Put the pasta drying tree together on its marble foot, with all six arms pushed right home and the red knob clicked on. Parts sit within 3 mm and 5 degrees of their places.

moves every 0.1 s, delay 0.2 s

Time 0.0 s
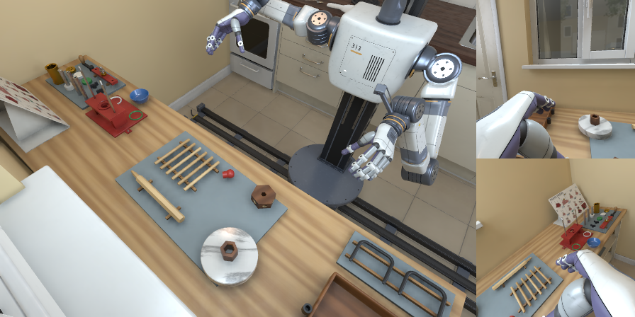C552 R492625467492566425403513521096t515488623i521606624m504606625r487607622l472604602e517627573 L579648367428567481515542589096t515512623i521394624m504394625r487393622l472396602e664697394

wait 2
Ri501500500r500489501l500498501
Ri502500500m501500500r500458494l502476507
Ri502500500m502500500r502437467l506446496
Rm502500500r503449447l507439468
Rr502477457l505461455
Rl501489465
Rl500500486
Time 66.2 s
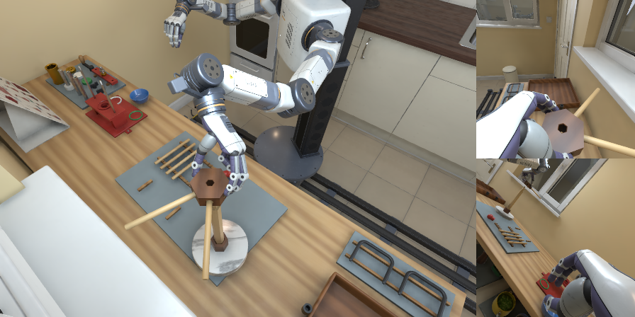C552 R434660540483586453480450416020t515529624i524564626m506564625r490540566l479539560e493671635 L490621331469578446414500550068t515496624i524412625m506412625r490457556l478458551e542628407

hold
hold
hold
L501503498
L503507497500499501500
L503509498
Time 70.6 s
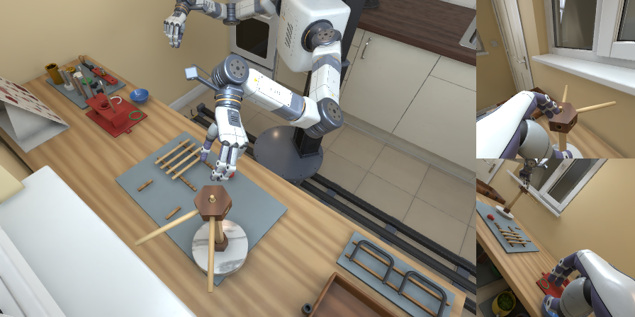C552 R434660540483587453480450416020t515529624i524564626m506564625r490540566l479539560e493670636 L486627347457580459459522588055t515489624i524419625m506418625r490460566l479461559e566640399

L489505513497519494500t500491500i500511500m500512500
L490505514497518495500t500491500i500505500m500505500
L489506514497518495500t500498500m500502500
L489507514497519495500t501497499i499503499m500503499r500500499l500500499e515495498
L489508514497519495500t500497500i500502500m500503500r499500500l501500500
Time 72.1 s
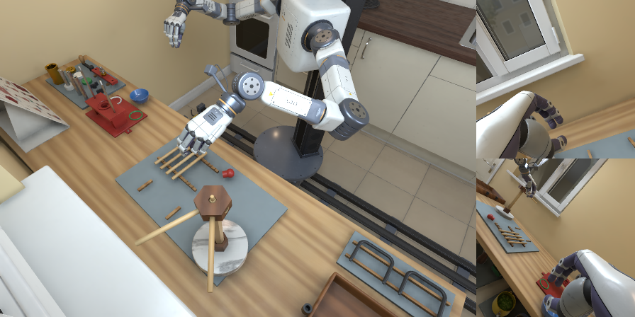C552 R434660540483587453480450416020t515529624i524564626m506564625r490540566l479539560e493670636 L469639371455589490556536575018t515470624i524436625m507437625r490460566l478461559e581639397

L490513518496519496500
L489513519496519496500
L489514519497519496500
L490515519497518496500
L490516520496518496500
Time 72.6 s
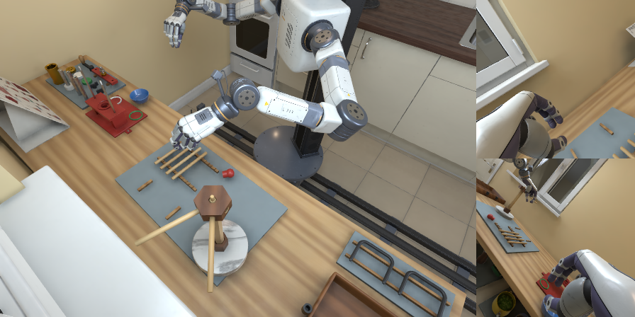C552 R434660540483587453480450416020t515529624i524564626m506564625r490540566l479539560e493670636 L464647382461592500582535546019t515470624i524436625m506436625r490460566l478461559e579641397

L490517521496519496500
L489518521496519496500
L489519522496519497500
L490520522496519497500
L490521523495519497500
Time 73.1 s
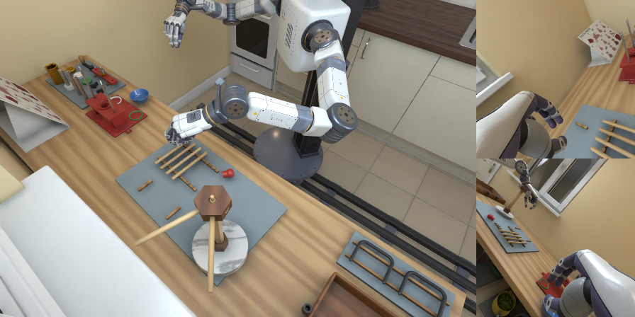C552 R434660540483587453480450416020t515529624i524564626m506564625r490540566l479539560e493670636 L459655392468595505594531516019t515470624i524436625m506436625r490460566l478461559e574644398

L489522525495518496500
L489523526495518496500e482508505
L489525527495518497500e482507505
L489528528495519497500
L489530529495519497500
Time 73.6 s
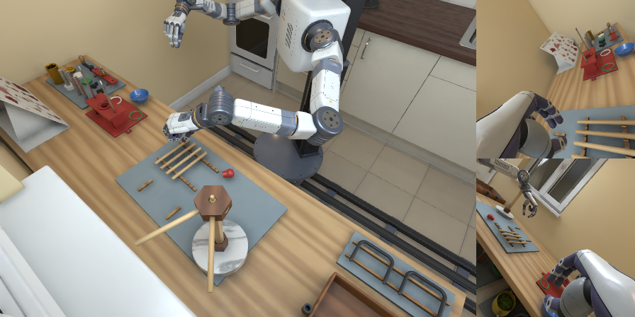C552 R434660540483587453480450416020t515529624i524564626m506564625r490540566l479539560e493670636 L453667406477597506595524478019t515470624i524436625m506436625r490460566l478461559e564650401

L488532530494518497500
L488535530494518497500
L488537528494517497500
L489537525494515497500
L491532518495512498500
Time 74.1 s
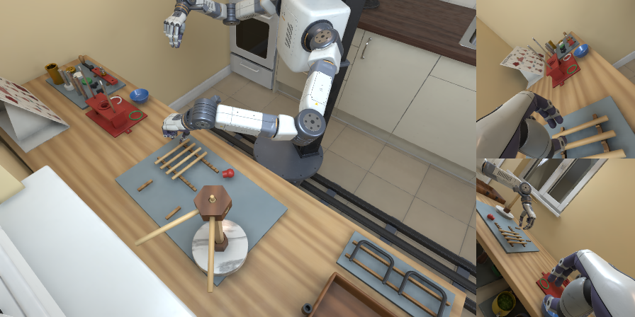C552 R434660540483587453480450416020t515529624i524564626m506564625r490540566l479539560e493670636 L448682420483598503584516449019t515470624i524436625m506436625r490460566l478461559e555656405

L494523510496509499500
L497513504
hold
L500500500500500500500
hold
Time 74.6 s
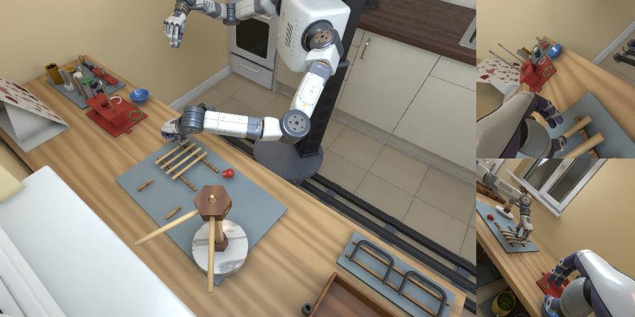C552 R434661540483587453480450416020t515529624i524564626m506564625r490540566l479539560e493670636 L444697428486599498573509432019t515470624i524436625m506436625r490460566l478461559e547661410

L500500499
L499507499
L499515499
L498518499
L498516499
L499509500
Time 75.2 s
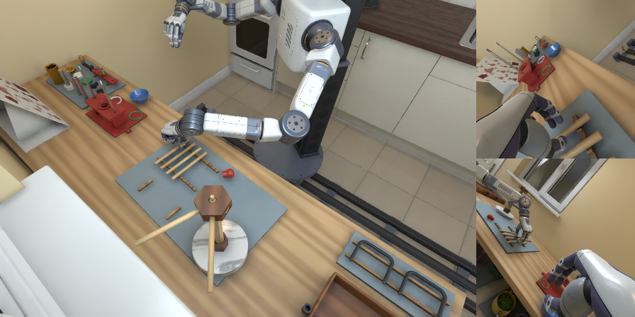C552 R434660540483587453480450416020t515529624i524564626m506564625r490540566l479539560e493670636 L444700427486599498573509432019t515470624i524436625m506436625r490460566l478461559e547662411

hold
hold
Lt500495500i500504500m500505500
L500501499500500499500
Lt500495500i500504500m500505500
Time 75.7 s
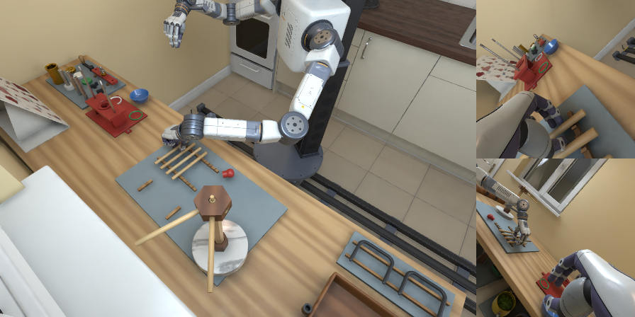C552 R434660540483587453480450416020t515529624i524564626m506564625r490540566l479539560e493670636 L444704427486599498573509432019t515470624i524436625m506436625r490460566l478461559e547664412

Lt500495500i500504500m500505500
L500499501t499500500i500504500m500501500
Lt500499499i500501500m500501499
Lt501494498i499501499m500503498r500500499
Lt501489497i499502499m499505498r500500497l501500497
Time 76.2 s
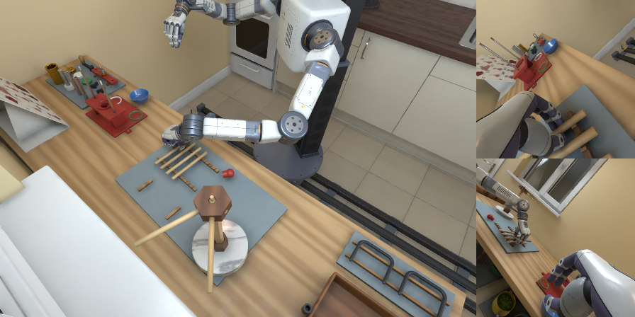C552 R434660540483587453480450416020t515529624i524564626m506564625r490540566l479539560e493670636 L444704427487599498573508432010t515466625i524442626m507441626r490460566l478461559e546664412

hold
Lt501492498i500503499r500500497
Li500504499m500505498r500500497l501500498
Ll500500498
Lt500493498r500500497l500500498
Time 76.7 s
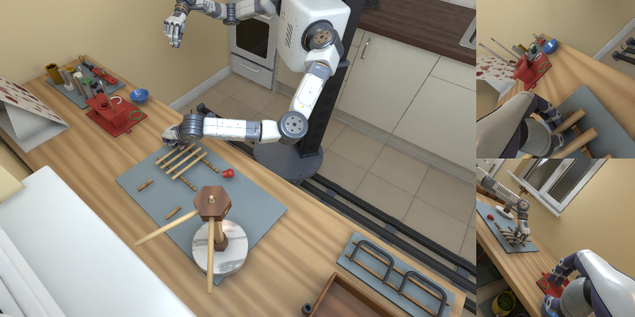C552 R434660540483587453480450416020t515529624i524564626m506564625r490540566l479539560e493670636 L444704427487599498573508432008t515464624i523441625m506441626r490460563l479461557e546664412

L500499500r500500497l500500498
L500491500
L500482499499499501500r500499498l500499498
L501480498497496504500
L503484498495492507500e517493489
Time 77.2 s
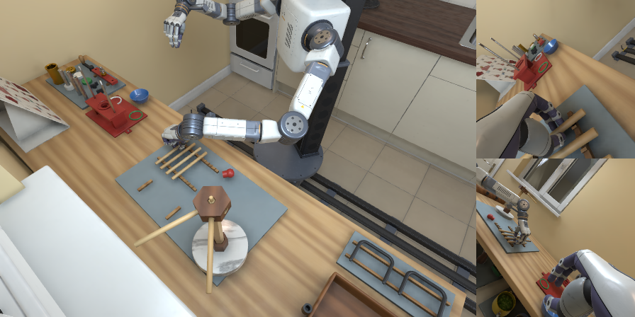C552 R434661540483587453480450416020t515529624i524564626m506564625r490540566l479539560e493670636 L444703427487599498573508432008t515464624i524441625m506442625r490460559l479460553e546663412

L505488496493489509500r499499499l500499499e524493487
L507489493492488511500
L508490492492487512500
L509490491492487512500r500498499
L510489489492486512500
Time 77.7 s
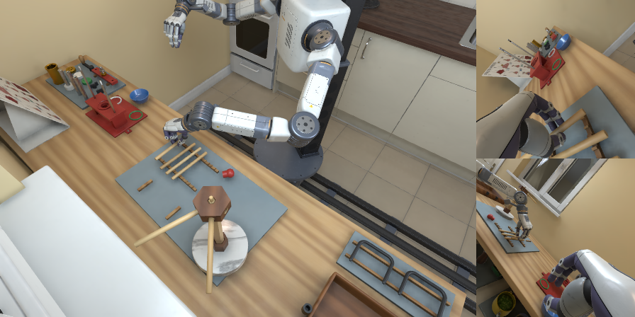C552 R434661540483586453480450416020t515529624i524564626m506564625r490540566l479539560e493671636 L445694424474595484582513444008t515464624i524441625m506442625r490459557l478459552e558659405

L511489488493486512500
L511490487493486512500
L511490487494486513500
L511489486494486513500
L512489485494486513500
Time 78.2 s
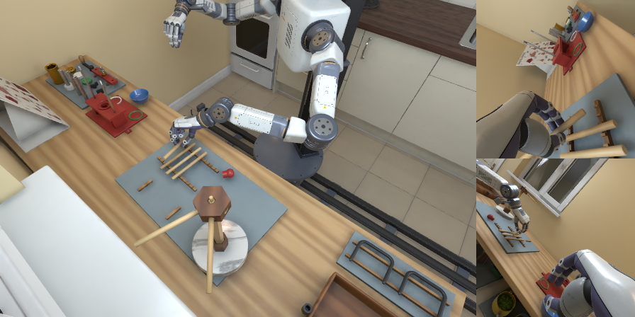C552 R434660540483586453480450416020t515529624i524564626m506564625r490540566l479539560e493671636 L450688417460584463589526463008t515464624i524441625m506442625r490457556l478459551e571660403

L513488484495486513500
L513488484496485513500
L514488483496485513500
L514488483496485513500
L514487482497485512500
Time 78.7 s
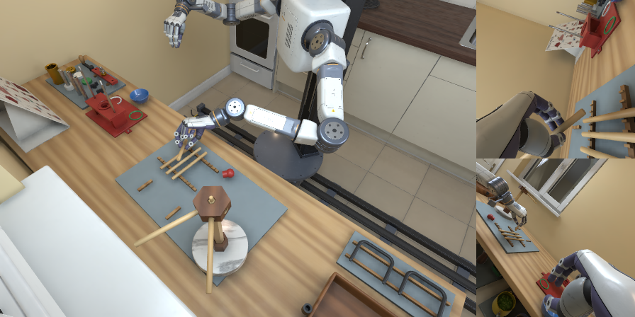C552 R434660540483586453480450416020t515529624i524564626m506564625r490540566l479539560e493671636 L456682410454572448588543481008t515464624i524441625m506442625r490457556l478459551e578663403

L515486482498485512500
L516486481498484513500
L516486481498484513500
L517486481499484512500
L517485480499484512500
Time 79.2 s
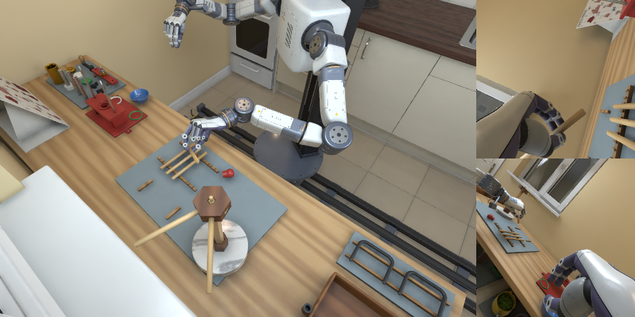C552 R434660540483586453480450416020t515529624i524564626m506564625r490540566l479539560e493671636 L464674400455558432578562502008t515464624i524441625m506442625r490457556l478459551e583670406

L518484479500484512500
L518484479500484511500
L519484479501484511500
L519483478501483511500e494507504
L519482478502483510500
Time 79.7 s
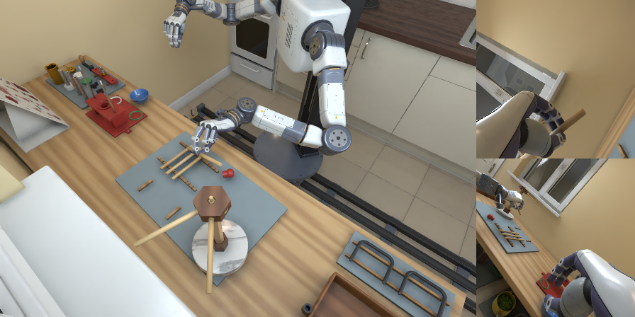C552 R434660540483587453480450416020t515529624i524564626m506564625r490540566l479539560e493671636 L473666389464549421559578522008t515464624i524441625m506442625r490457556l478459551e584676410

L519481478502483510500
L520482477503483509500m500504499
L521482477503482509500i499504499
L521480476504482508500
L521481476504482507500e483498500
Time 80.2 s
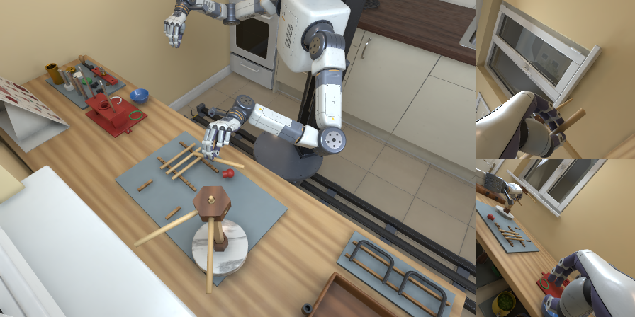C552 R434660540483587453480450416020t515529624i524564626m506564625r490540566l479539560e493671636 L484656377481548414534585540008t515464624i524441625m506442626r490457556l478459551e581679412

L521481476504482506500e483495498
L521481476504481506500e481494498
L521481476505481505500
L521482476505481503500
L520483476504481502500
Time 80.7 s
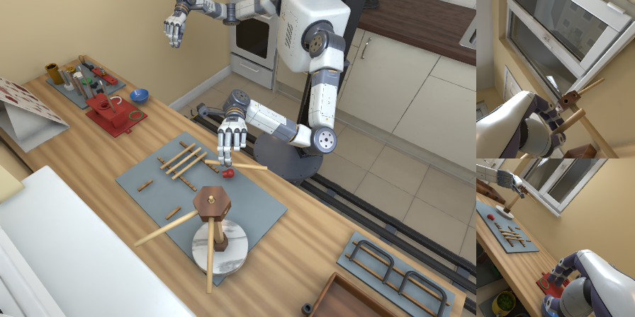C552 R434660540483587453480450416020t515529624i524564626m506564625r490540566l479539560e493671636 L496646364503553415507585553008t515465624i524441626m507442626r490457556l478459551e572678412

L520483476504481502500
L518485477504481501500e473491502
L516487477505481500500e468494507
L511491479505482498500e466493509
L508494481504483498500e468491509
